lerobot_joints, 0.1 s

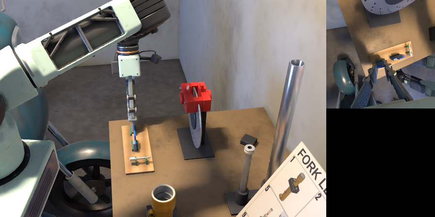R joints -123 -74 -121 89 -67 78 -81, 462 -203 69, -30 -5 -95, -93 -20 31, 23. Torso joints 401. Base. Camera -498 -381 810, 80 7 -60, 8 -100 -1
{"j1.pos": -123.3, "j2.pos": -74.2, "j3.pos": -121.0, "j4.pos": 88.6, "j5.pos": -66.9, "j6.pos": 78.2, "j7.pos": -80.7, "grip.pos": 17, "t1.pos": 400.9, "forward.pos": 0.0, "left.pos": 0.0, "turn_left.pos": 0.0}

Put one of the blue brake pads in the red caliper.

{"j1.pos": -123.9, "j2.pos": -74.2, "j3.pos": -120.8, "j4.pos": 87.6, "j5.pos": -66.4, "j6.pos": 79.3, "j7.pos": -81.7, "grip.pos": 0, "t1.pos": 401.1, "forward.pos": 0.0, "left.pos": 0.1, "turn_left.pos": 0.0}
